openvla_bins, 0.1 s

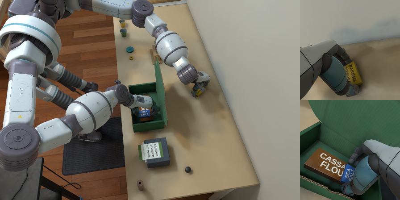R -28 65 1185, 5 56 83, 99 -12 2, 70, tips 22 13 153, 30 103 154, 6 103 155. L 294 -65 1296, 4 54 84, -71 61 -36, 70, tips 21 -9 153, 30 -99 155, 6 -100 154. Base. Camera 1079, -3 -55 -84

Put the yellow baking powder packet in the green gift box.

127 123 120 128 128 128 149 128 128 128 128 128 128 128 128 128 123 114 121 128 133 137 118 128 128 128 128 128 128 128 128 128 128 128 128
